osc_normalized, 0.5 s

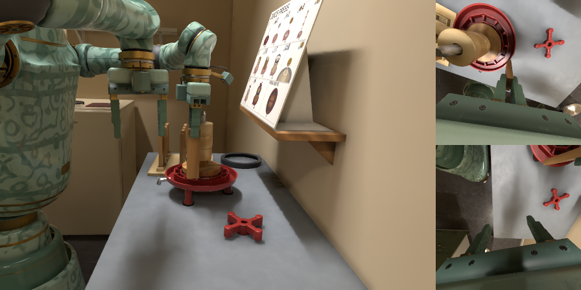R 394 -227 230, 4 -12 -99, 95 30 0, 76. L 505 -101 204, -1 0 -100, 17 -99 0, 11. Base. Camera 485 -851 362, 10 96 -24, 99 -10 4

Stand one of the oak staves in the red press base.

[0.000, 0.000, 0.000, 0.000, 0.000, 0.000, -0.38, 0.139, 0.155, -0.061, -0.004, 0.003, -0.187, 1.00, 0.000, 0.000, 0.000]
